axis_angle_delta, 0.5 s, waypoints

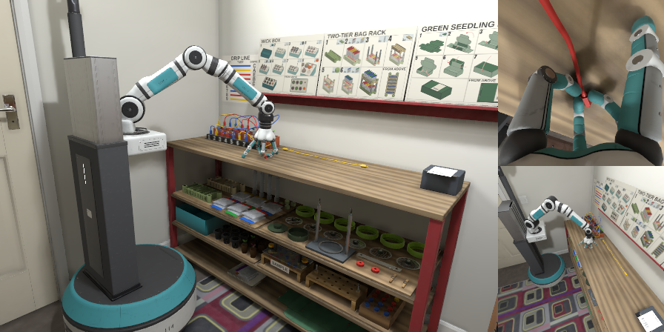R 599 -309 784, 1 3 -100, -31 -95 -3, 15, tips 0 -13 128, 101 -33 139, 13 13 131, -12 9 129, -101 -33 139. Base. Camera -622 -1312 1173, 71 65 -27, 68 -74 2

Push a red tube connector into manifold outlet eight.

position: -0.1 0.0 0.7; gripper: 2.6; thumb: 0.0 -0.9 0.7; index: 1.3 -0.4 -1.0; middle: -0.4 0.3 0.2; ring: 0.2 1.0 0.5; little: -1.2 -0.3 -1.0
base: 0.0 0.0 0.0
